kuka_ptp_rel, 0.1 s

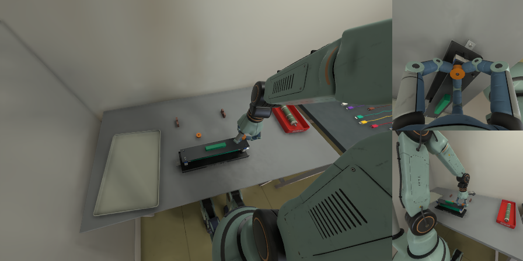R joints 16 -4 131 5 41 163, 295 -83 79, 0 1 -100, -100 4 0, 20, tips 0 -18 131, 15 8 131, -16 8 131. Torso joints 153. Base. Head -14 56. Camera 51 193 591, 54 -14 -83, -24 -97 0

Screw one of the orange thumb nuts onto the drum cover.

GRIP(4.6)
